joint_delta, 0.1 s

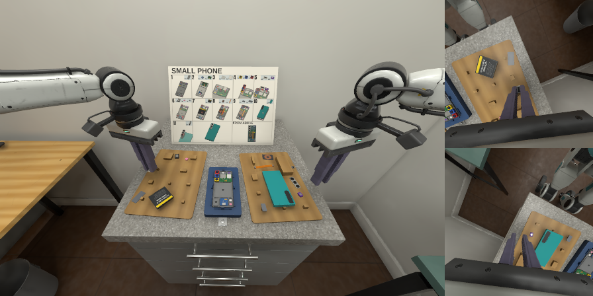R joints 118 55 -115 107 -75 84 -150, 439 -272 67, 0 0 -100, -31 95 0, 17. L joints 110 41 -112 91 105 -82 29, 507 231 44, 0 0 -100, 29 96 0, 9. Torso joints 309. Base. Head 0 40. Camera 155 0 418, 76 0 -64, 0 -100 0

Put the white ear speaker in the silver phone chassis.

R500500500500500500500500 L506438516485523490405499 E501500
